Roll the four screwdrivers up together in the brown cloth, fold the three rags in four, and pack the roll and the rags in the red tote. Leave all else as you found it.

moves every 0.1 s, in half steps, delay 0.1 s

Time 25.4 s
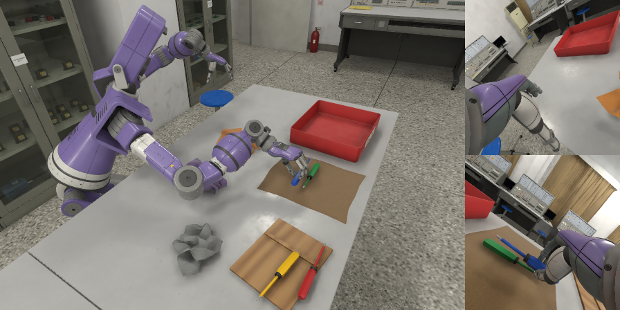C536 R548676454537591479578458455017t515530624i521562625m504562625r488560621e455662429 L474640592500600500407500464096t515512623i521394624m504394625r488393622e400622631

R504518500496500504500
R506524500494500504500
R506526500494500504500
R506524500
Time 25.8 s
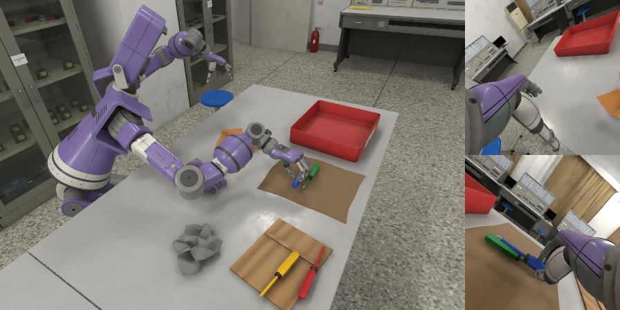C536 R549680454534591475579458456017t515530624i521562625m504562625r488560621e455664430 L474640592500600500407500464096t515512623i521394624m504394625r488393622e400622631

R504520498498500502500
R502516498
R502514500
R502508500
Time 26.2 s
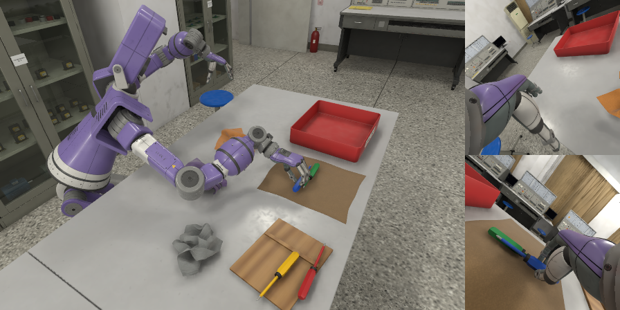C536 R550684454534591474580458456017t515530624i521562625m504562625r488560621e455665431 L474640592500600500407500464096t515512623i521394624m504394625r488393622e400622631

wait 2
Rt500515495i500491497m500496498r500498499
Rt500505498i500497499m500499499r500499500
Rt500499500i500501500m500501500r500501500
Rt500499500r500502500
Rt500499500i500502500m500502500r500502500
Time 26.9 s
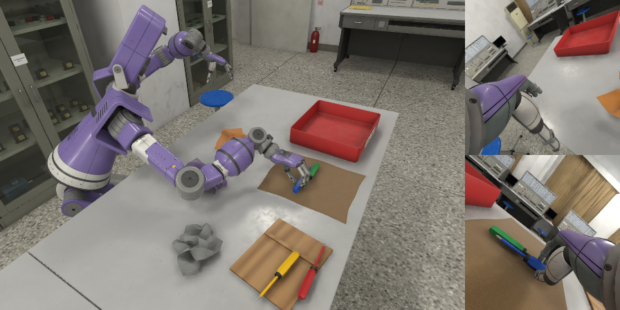C536 R550684454534591475580458456020t515528624i521564625m504563625r488561621e455665431 L474640592500600500407500464096t515512623i521394624m504394625r488393622e400622631

Rt500498500i500503500m500503500r500503500
Rt500495500i500506500m500507500r500509500
hold
hold
